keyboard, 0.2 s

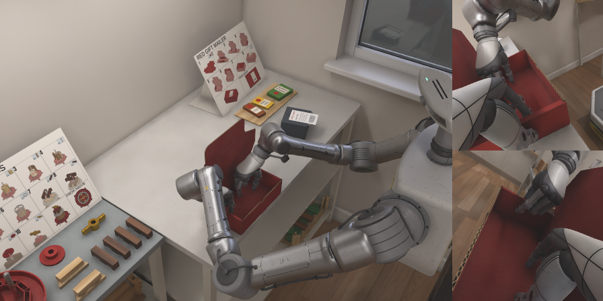R 91 1230 1238, -1 100 -1, -85 -1 -53, 28, tips 14 20 134, 16 81 136, 7 47 80, -11 44 71. L 14 1210 1094, 17 98 -13, -59 0 -81, 0, tips 16 -38 134, 24 -57 134, 7 -49 67, -11 -46 61. Base. Camera 1257, 1 64 77, 100 -1 0

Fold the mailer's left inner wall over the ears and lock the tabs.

R> s1 x1 L> s1 B 13 -17 2.1
